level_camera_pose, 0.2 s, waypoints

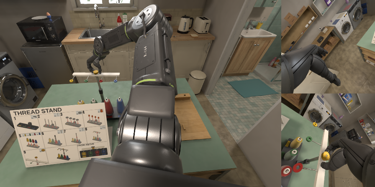R -251 413 644, 5 99 12, -93 0 37, 33, tips 13 17 104, 20 62 106, 5 62 105, -9 34 49, -18 34 44. L -415 144 -172, 0 100 0, 99 0 -17, 81, tips 13 10 103, 18 -89 104, 3 -90 105, -11 -90 102, -24 -88 86. Base. Head -80 42. Camera 725, 0 67 74, 100 0 0
R437603411505599512407500537033t500500500i500500500m500500500r500500500l500500500 L396536207500600500599500483081t500500500i500500500m500500500r500500500l500500500 B500500500 E500500

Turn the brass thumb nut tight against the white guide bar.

R437603411497597523401500490035t500499500i500501500r500500504l500499505
